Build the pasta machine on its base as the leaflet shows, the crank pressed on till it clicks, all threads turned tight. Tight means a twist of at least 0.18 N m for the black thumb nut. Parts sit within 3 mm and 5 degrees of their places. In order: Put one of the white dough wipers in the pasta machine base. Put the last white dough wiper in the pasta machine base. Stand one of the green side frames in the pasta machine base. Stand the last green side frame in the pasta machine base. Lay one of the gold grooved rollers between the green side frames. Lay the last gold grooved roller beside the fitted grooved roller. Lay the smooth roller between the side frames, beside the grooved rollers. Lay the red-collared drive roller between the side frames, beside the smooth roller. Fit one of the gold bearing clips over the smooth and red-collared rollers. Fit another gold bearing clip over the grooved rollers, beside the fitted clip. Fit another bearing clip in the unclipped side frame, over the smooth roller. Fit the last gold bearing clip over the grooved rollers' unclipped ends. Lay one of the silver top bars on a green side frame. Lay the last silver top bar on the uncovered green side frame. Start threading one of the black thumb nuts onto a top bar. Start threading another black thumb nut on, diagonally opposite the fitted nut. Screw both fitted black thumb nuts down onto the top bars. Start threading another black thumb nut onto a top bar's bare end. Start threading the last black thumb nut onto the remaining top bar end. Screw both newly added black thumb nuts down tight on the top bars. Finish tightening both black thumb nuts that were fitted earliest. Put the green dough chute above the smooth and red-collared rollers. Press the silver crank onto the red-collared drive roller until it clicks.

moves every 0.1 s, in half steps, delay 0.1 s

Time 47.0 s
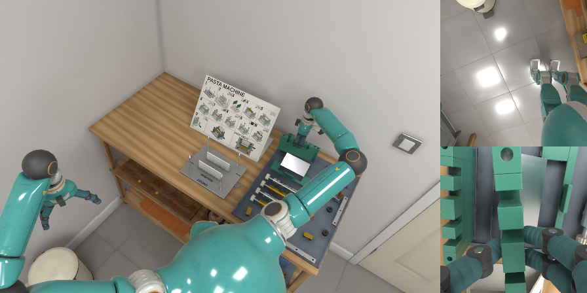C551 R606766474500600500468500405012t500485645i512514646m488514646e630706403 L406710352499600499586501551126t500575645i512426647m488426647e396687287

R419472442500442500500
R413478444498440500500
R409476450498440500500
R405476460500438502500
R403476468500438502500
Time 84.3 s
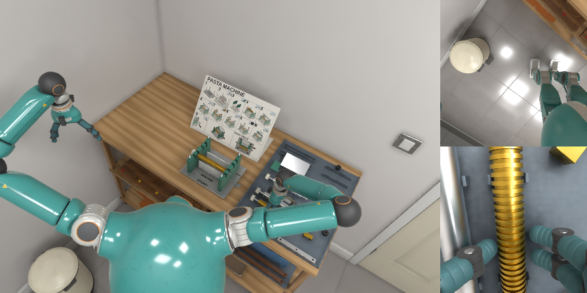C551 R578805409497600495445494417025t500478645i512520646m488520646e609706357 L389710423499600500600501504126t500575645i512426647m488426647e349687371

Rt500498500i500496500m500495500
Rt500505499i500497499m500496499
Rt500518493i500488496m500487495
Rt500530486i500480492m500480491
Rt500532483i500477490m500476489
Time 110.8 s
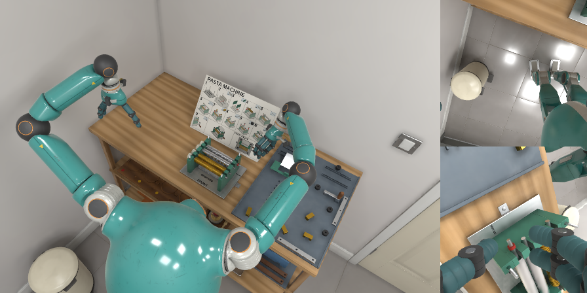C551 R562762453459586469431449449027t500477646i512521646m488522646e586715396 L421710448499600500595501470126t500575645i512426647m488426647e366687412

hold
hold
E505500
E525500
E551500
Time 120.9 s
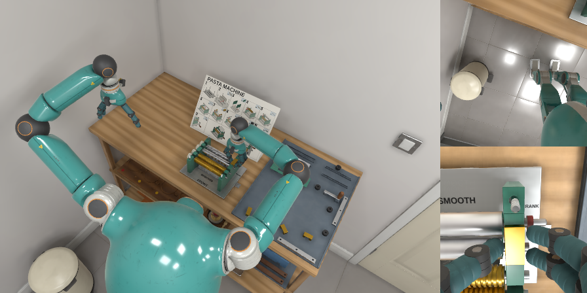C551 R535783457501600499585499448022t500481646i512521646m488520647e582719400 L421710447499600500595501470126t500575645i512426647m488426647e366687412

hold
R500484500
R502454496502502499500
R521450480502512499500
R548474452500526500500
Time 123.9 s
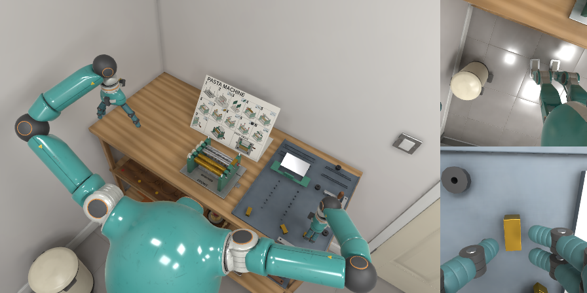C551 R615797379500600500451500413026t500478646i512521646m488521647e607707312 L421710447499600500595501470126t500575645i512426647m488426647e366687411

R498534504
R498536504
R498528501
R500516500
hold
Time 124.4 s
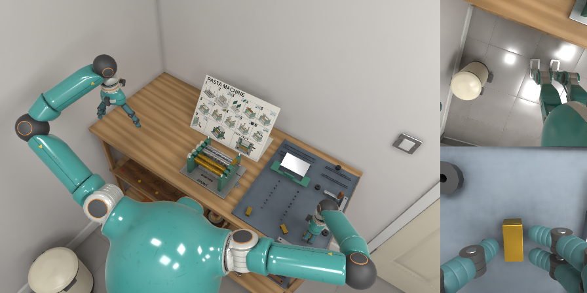C551 R614804379500600500451500413026t500478646i512521646m488521647e608708314 L421710448499600500595501470126t500575645i512426647m488426647e366687411

hold
hold
Rt500506499i500495500m500495500
hold
Rt500506500i500495500m500495500
Rt500505500i500495500m500495500
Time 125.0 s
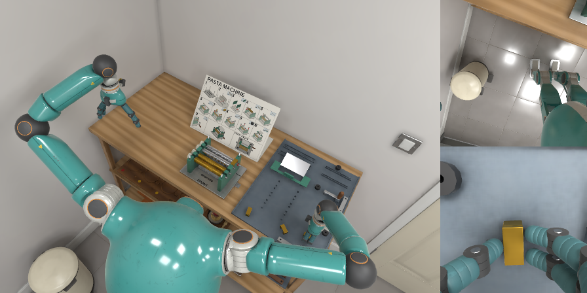C551 R614804380500600500451500413018t500483645i512517647m488517647e609709315 L421710447499600500595501470126t500575645i512426647m488426647e366687411

Rt500499500i500495500m500495500
Rt500502499i500498499m500498499
Rt500506497i500497498m500497498
Rt500508497
R497486502i500497499m500497499
R488460507500496500500i500496499m500496499
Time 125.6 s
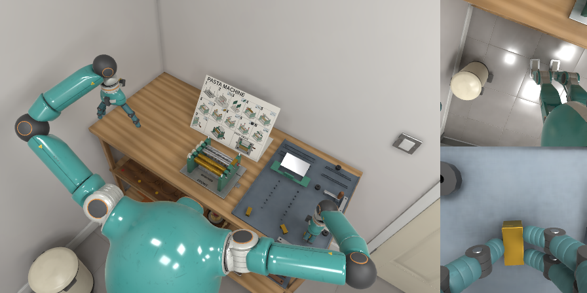C551 R614804380500600500451500413015t500484645i512516646m488516646e609709315 L421710447499600500595501470126t500575645i512426647m488426647e366687411

R468450524500484500500
R438458544500470500500t500505499
R419470559500460500500
R413472564500458500500
R414474563498458501500
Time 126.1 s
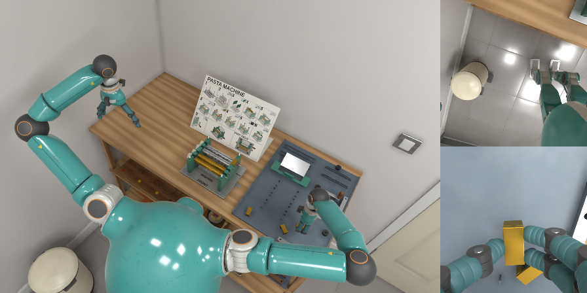C551 R602794388500600500469500405015t500484645i512516647m488516647e610709318 L421710447499600500595501470126t500575645i512426647m488426647e366687411

R416474562498458501500e513510579 Le499500498
R414474563500458500500
R414472563500458500500
R413474562500458500500
R414474563501458502500
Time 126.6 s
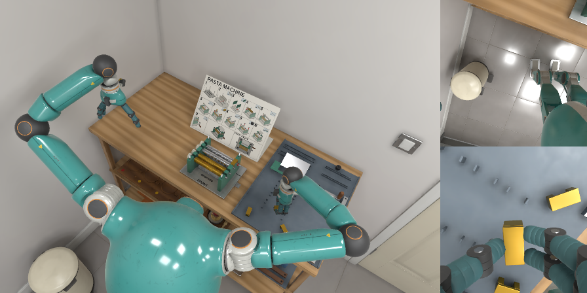C551 R580787405500600499508499400014t500484646i512516647m488516647e613712340 L421710447499600500595501470126t500575645i512426647m488426647e366687411

R413472562501458502500
R413474562500458500500e472498601
R415474561500458500500e464494599
R414472563500458500500
R415474561501458502500
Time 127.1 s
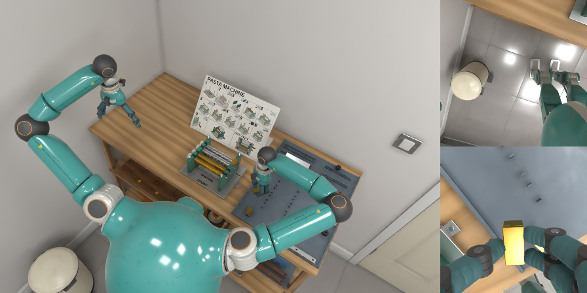C551 R554779423500600499549499413014t500484646i512516647m488516647e604713372 L421710447499600500595501470126t500575645i512426647m488426647e366687411

R416472562501458502500
R415474561500458500500
R413474562500460500500
R427492553500466500500
R452520536501476502500e459508544
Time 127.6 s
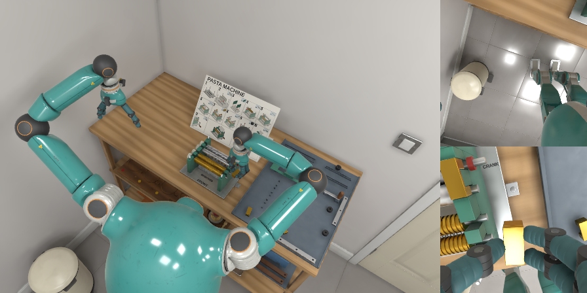C551 R531773440500600499578499438014t500484646i512516647m488516647e588713394 L421710447499600500595501470126t500575645i512426647m488426647e366687411

R475532517501486502500
R491518505
hold
hold
hold
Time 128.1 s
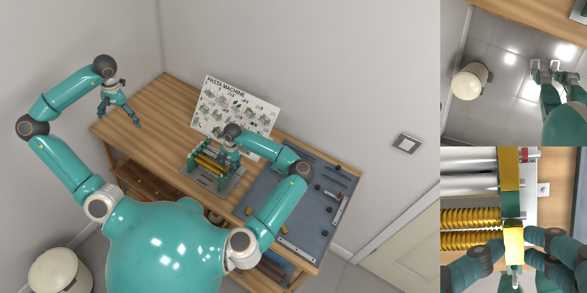C551 R527777443500600499583500445014t500484646i512516647m488516647e585715397 L421710447499600500595501470126t500575645i512426647m488426647e366687411

R500506500
R498510501502500499500
R498512501
R498510501
R500506500
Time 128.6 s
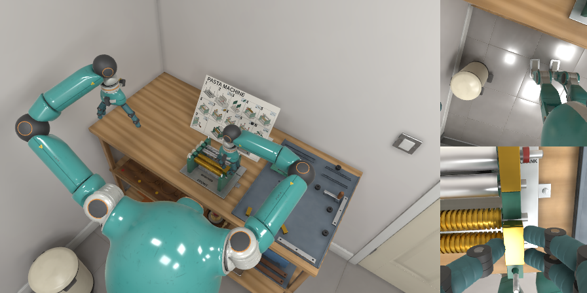C551 R526779443500600500584500445014t500484646i512516647m488516647e585716397 L421710447499600500595501470126t500575645i512426647m488426647e366687411

hold
hold
R500506500i500496499m500496499
R500514500t500504498i500497499m500497499
R500516500t500503499
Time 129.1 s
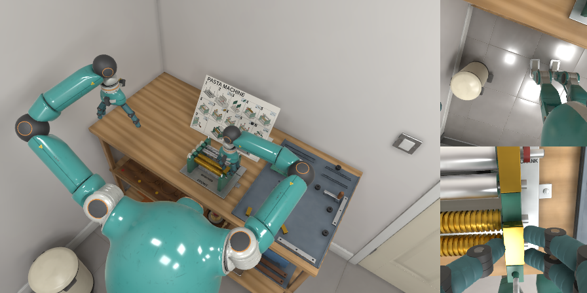C551 R526781443500600500583500445015t500484646i512516647m488516647e585717397 L421710447499600500595501470126t500575645i512426647m488426647e366687411

R500514500
Ri500498499
Rm500498499
Rt500503499
hold
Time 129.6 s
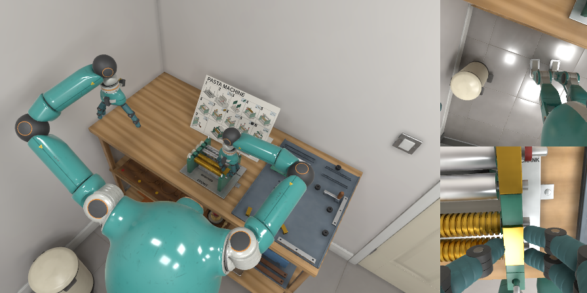C551 R526783443500600500583500445015t500484646i512516646m488516647e585718398 L421710447499600500595501470126t500575645i512426647m488426647e366687411

Rt500502499
Rt500501500i500499500m500499500
Rt500499500i500501500m500501500
R500502500t500498500i500503500m500502500
Rt500497500i500504500m500504500
Rt500496500i500504500m500505500
Rt500496500m500503500
hold
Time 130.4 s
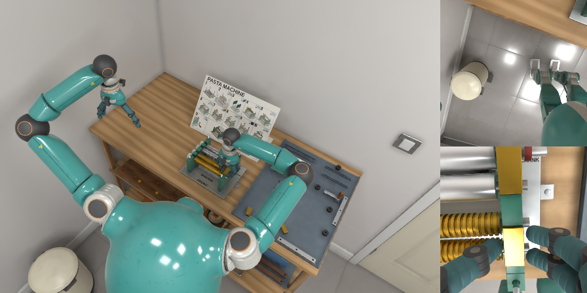C551 R526783443500600500583500445023t500480646i512520647m488520647e585718398 L421710447499600500595501470126t500575645i512426647m488426647e366687411

R500494500
R502470499502498499500
R509448492502496499500
R533462469500486500500
R560494445500476500500
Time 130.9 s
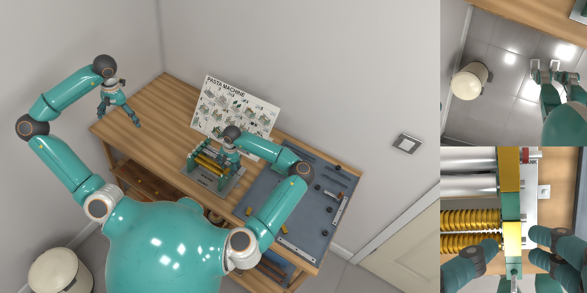C551 R527777443500600501584500446026t500478646i512521647m488521647e586715396 L421710448499600500595501470126t500575645i512426647m488426647e366687411

R575516434500470500500
R576524433498468501500
R575528431498468501500
R575530431499468498500e553502410
R575530431499470498500e547498404
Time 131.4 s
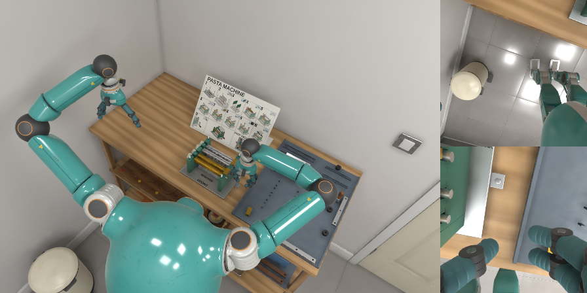C551 R547781424500600501596501473026t500478646i512521647m488521647e605716372 L421710447499600500595501470126t500575645i512426647m488426647e366687411

R575528431500470500500e537500403
R575530431500468500500e533498396
R575528431499468498500
R575528431499468498500
R576528433499468498500
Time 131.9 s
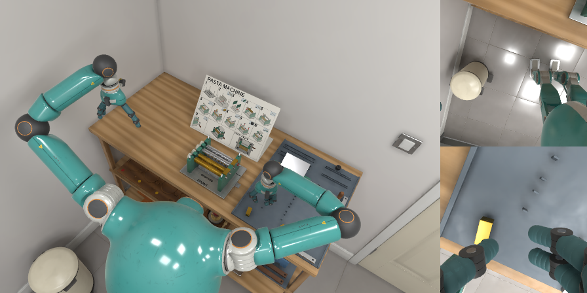C551 R566788407500600501600500499026t500478646i512521647m488521647e612715350 L421710447499600500595501470126t500575645i512426647m488426647e366687411

R578530432498468501500
R574528432498470501500
R564524440499472498500
R553520452499478498500
R531512474500488500500
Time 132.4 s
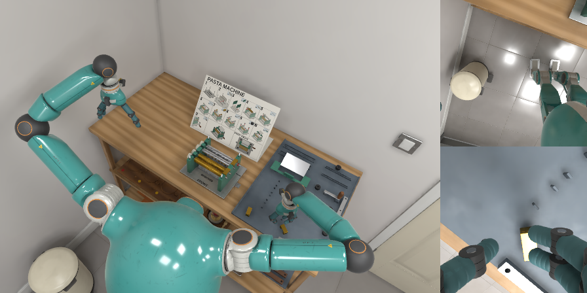C551 R586796388500600500596500528026t500478646i512521647m488521647e611710322 L421710447499600500595501470126t500575645i512426647m488426647e366687411

R511504491
hold
hold
hold
R502518503500496500500
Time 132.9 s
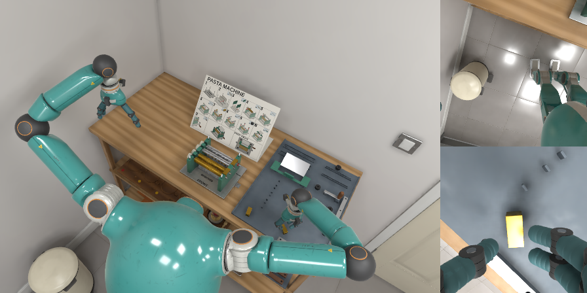C551 R589797386500600500595500531026t500478646i512521647m488521647e610710320 L421710447499600500595501470126t500575645i512426647m488426647e366687411

R503534505500494500500
R502538503
R499528503
R500516500
hold
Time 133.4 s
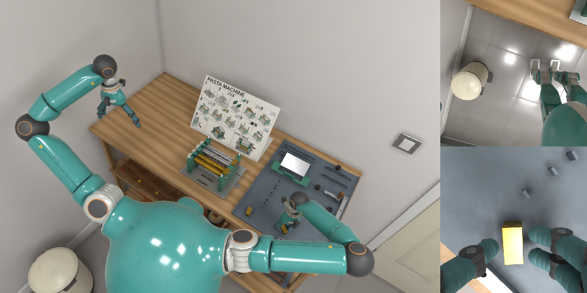C551 R589804387499600500594501534026t500478646i512521647m488521647e612712323 L421710447499600500595501470126t500575645i512426647m488426647e366687411

hold
R500500500
Rt500505500i500496500m500496500
Rt500506500i500495500m500495500
Rt500506500i500495500m500495500
Rt500506500i500495500m500495500
Rt500503500i500495500m500495500
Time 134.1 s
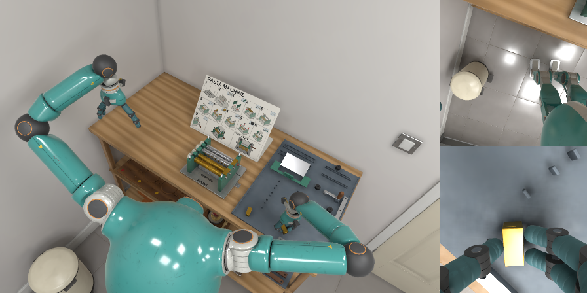C551 R589804387500600500594500534016t500484646i512517647m488516647e612712324 L421710447499600500595501470126t500575645i512426647m488426647e366687411

Rt500503498i500499499m500498499
Rt500506497i500497498m500496498
Rt500507497i500497498
R498496501i500495499
R492474507500502500500
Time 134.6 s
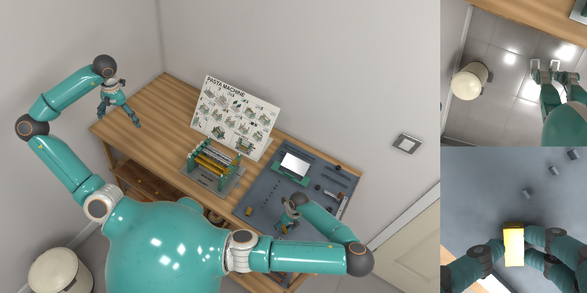C551 R589804387500600500594500534014t500485645i512516646m488516647e612712324 L421710447499600500595501470126t500575645i512426647m488426647e366687411

R485450518500506500500
R462448542500512500500
R439460562500516500500
R430468573500520500500e508516598
R429468576500522500500
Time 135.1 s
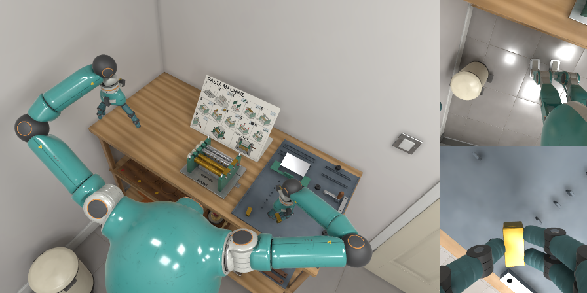C551 R578793399500600500597500523014t500485645i512516647m488516647e613714336 L421710447499600500595501470126t500575645i512426647m488426647e366687411

R429466576500522500500
R427468572498522501500
R428468574500520500500
R428470574500520500500
R428468574500522500500
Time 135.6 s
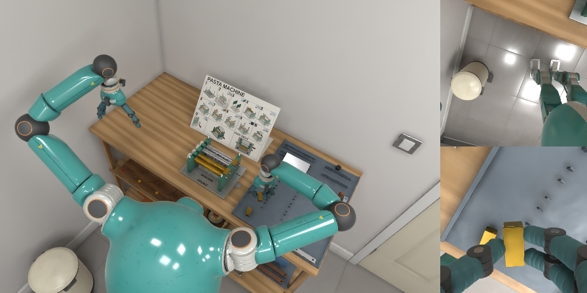C551 R561785417500600500600500505014t500485645i512516647m488516647e610717359 L421710447499600500595501470126t500575645i512426647m488426647e366687411

R428468574500522500500e455490592
R428468574501520502500
R428468574501520502500
R431468575500522500500
R429466576500522500500
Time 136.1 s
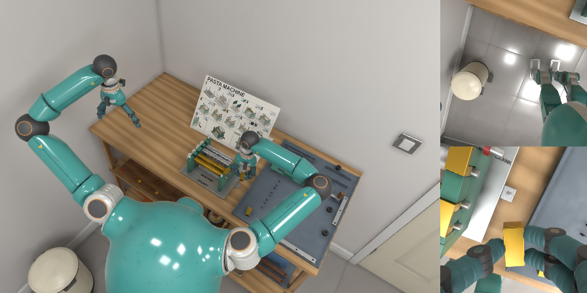C551 R541777437500600499599500485014t500485645i512516647m488516647e597715384 L421710447499600500595501470126t500575645i512426647m488426647e366687411

R428468574502520499500
R430468573502520499500
R428468574500522500500
R428468574501522502500
R428468574503520501500
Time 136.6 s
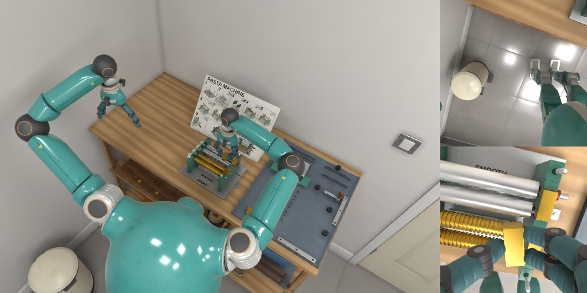C551 R522768457500600498594499466014t500485645i512516647m488516647e576713403 L421710447499600500595501470126t500575645i512426647m488426647e366687411

R431468575502520499500
R431476575500520500500
R431488572500520500500
R443520560502518499500
R458556546502514499500
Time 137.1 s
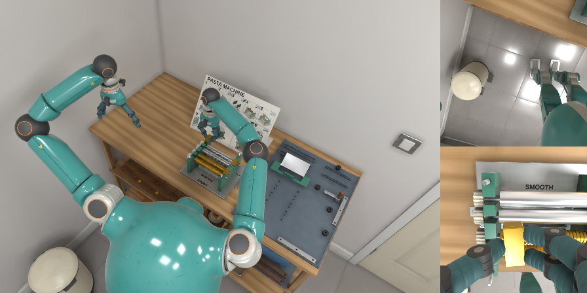C551 R503763476500600498586499449014t500485645i512516647m488516647e546712414 L421710447499600500595501470126t500575645i512426647m488426647e366687411

R480576529503508501500
R495572510
R501544502
R502516499
hold
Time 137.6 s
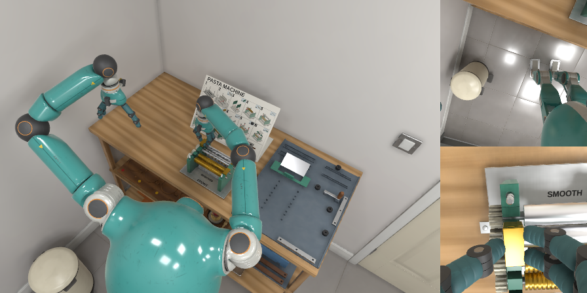C551 R499778481500600499584500445014t500485645i512516647m488516647e536721417 L421710447499600500595501470126t500575645i512426647m488426647e366687411

R500500500
hold
R499504503499500498500
R499508505
R498510504499500498500
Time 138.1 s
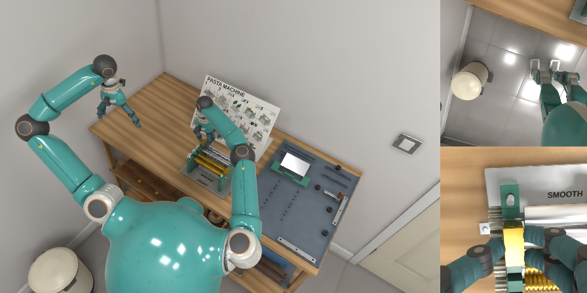C551 R499779482501600499584499445014t500485645i512516647m488516647e535721417 L421710447499600500595501470126t500575645i512426647m488426647e366687411

R501508502
R501506502
R500502500
Rt500505499i500495498m500495499
hold
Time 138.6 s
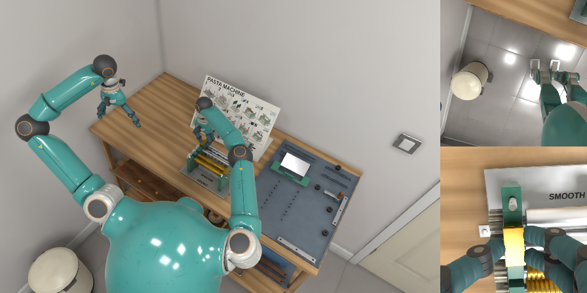C551 R499780482501600499583498445014t500485645i512516647m488516647e534722417 L421710447499600500595501470126t500575645i512426647m488426647e366687411

hold
R500504500502498499500t500504498i500496498m500497498
R500510500i500497499m500497499
R502512499502500496500m500498499
R501512497t500504499i500498499
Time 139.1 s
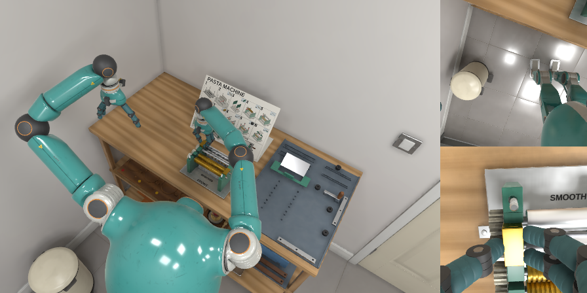C551 R499782482502600500584498446015t500484646i512515646m488516647e535723417 L421710447499600500595501470126t500575645i512426647m488426647e366687411

R499508498502500499500
Rt500503499
hold
hold
Rt500502500i500499500m500499500
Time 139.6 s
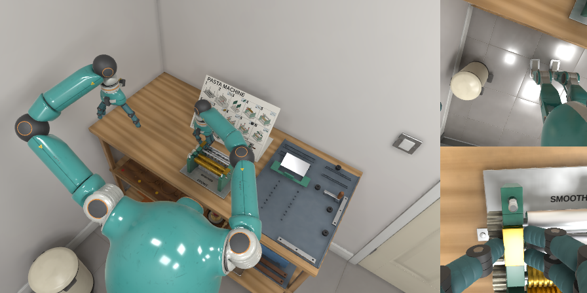C551 R499783482503600501584498445015t500484646i512516646m488516647e535723417 L421710447499600500595501470126t500575645i512426647m488426647e366687411

Rt500501500i500499500m500499500
Rt500499500i500501500m500501500
Rt500497500i500503500m500503500
Rt500496500i500504500m500504500
Rt500496500i500504500m500504500
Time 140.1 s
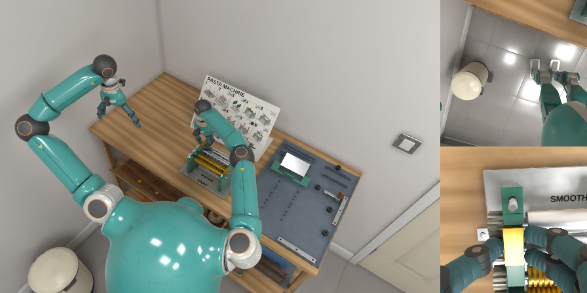C551 R499783482503600501584498445021t500481646i512518647m488518647e535723417 L421710447499600500595501470126t500575645i512426647m488426647e366687411

Rt500496500i500502500
Rt500498499
hold
hold
R502488499
R502460499
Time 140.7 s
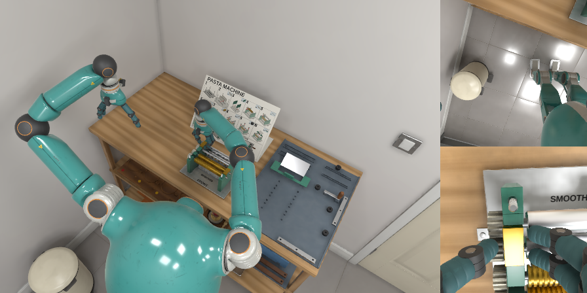C551 R499783482503600500584498446026t500478645i512520647m488521647e535723417 L421710447499600500595501470126t500575645i512426647m488426647e366687411

R511446487
R527460460500496500500
R545480440
R556494426498494501500
R558502418498494501500
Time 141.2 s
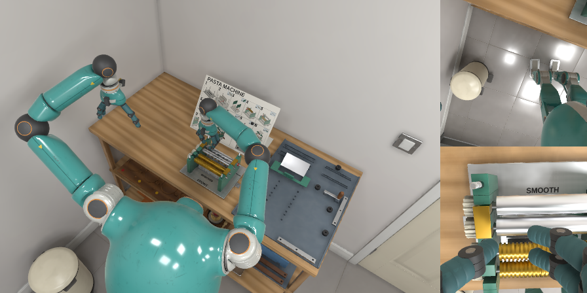C551 R506773472503600501585498447026t500478645i512520647m488521647e549716415 L421710447499600500595501470126t500575645i512426647m488426647e366687411

R560504414498494501500e605484458
R562504413498494501500
R560506414498492501500
R561506414498492501500
R562506416498494501500
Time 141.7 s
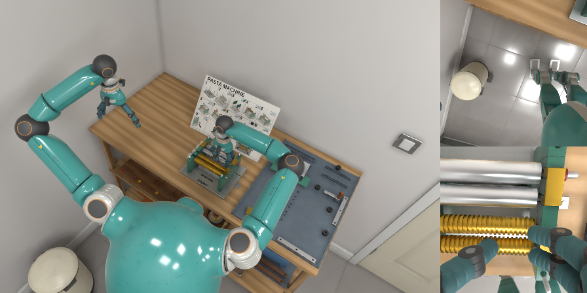C551 R524775447502600501589499454026t500478645i512520647m488521647e581713400 L421710447499600500595501470126t500575645i512426647m488426647e366687411

R562506416498494501500
R560504414498494501500
R560504414498494501500
R561506414498494501500
R560508417498492501500e552490412
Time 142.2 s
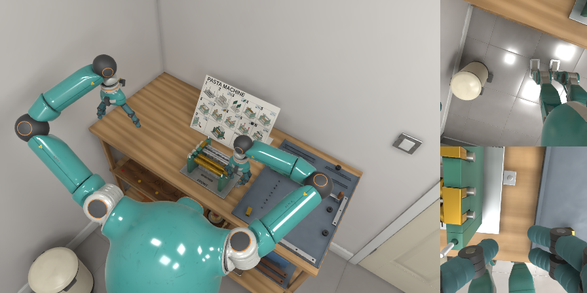C551 R540776424501600501591500458026t500478645i512520647m488521647e600712379 L421710447499600500595501470126t500575645i512426647m488426647e366687411

R558516418497494499500
R556530422497494499500
R544556441
R530576461498496501500
R515580482
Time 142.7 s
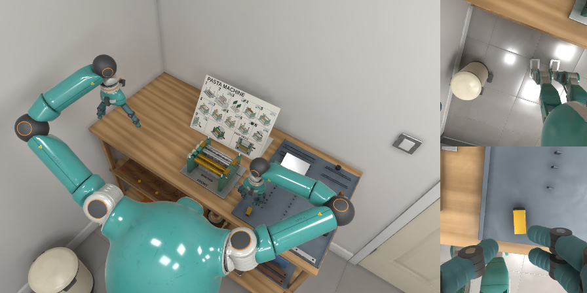C551 R552785407500600500593500463026t500478645i512520647m488521647e609713362 L421710447499600500595501470126t500575645i512426647m488426647e366687411

R504570495
R498542501
hold
hold
hold
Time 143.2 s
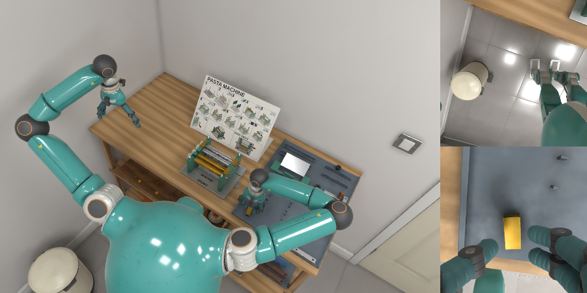C551 R553797406500600500593500463026t500478645i512520647m488521647e610720361 L421710447499600500595501470126t500575645i512426647m488426647e366687411

R501516502500502500500
R501532502500504500500
R500536500
R500528500
R500516500
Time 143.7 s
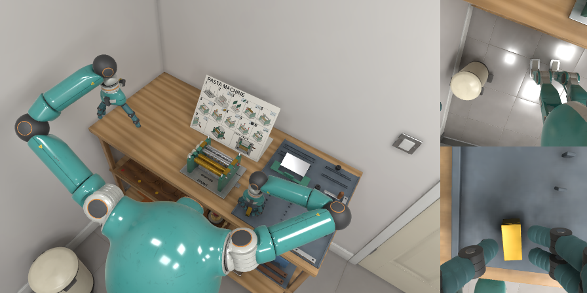C551 R553803406500600500592500462026t500478645i512520647m488521647e610723362 L421710447499600500595501470126t500575645i512426647m488426647e366687411

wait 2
R500500500
Rt500504500i500496500m500495500
Rt500505500i500495500m500494500
Ri500495500m500494500
Rt500505500i500495500m500494500
